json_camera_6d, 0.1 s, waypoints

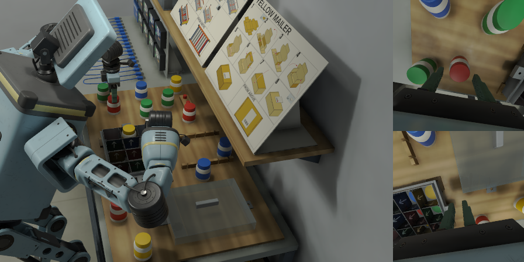R -129 133 1554, -8 78 62, 29 62 -73, 18. L -353 -153 1938, -8 78 62, 29 61 -73, 68. Base. Camera 1208, 8 -78 -62
{"right": {"position": [-0.129, 0.133, 1.554], "rotation": [0.953, -0.124, 0.278, 0.293, 0.615, -0.732], "gripper": 0.018}, "left": {"position": [-0.353, -0.153, 1.938], "rotation": [0.952, -0.125, 0.278, 0.295, 0.613, -0.733], "gripper": 0.068}, "base": [0.000, 0.000, 0.000]}

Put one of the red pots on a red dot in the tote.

{"right": {"position": [-0.129, 0.133, 1.554], "rotation": [0.953, -0.124, 0.276, 0.292, 0.611, -0.735], "gripper": 0.018}, "left": {"position": [-0.353, -0.143, 1.946], "rotation": [0.953, -0.126, 0.277, 0.294, 0.613, -0.733], "gripper": 0.068}, "base": [0.000, 0.000, 0.001]}
